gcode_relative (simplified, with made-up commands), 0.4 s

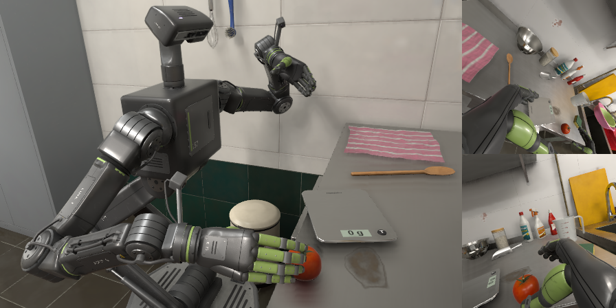R 434 -374 85, 58 68 -46, 81 -44 38, 88, tips 15 -5 125, 21 98 125, 4 98 125, -12 100 122, -28 99 105. L 340 128 284, 15 -96 -25, -91 -23 33, 96, tips 15 12 123, 21 -106 124, 4 -106 125, -13 -107 122, -28 -104 102. Camera 556 -839 460, -37 85 -38, 92 38 -4

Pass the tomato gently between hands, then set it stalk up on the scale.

T1 G91 G1 X1.7 Y1.4 Z-2.1 A0.0 B0.3 C0.4 S87.9
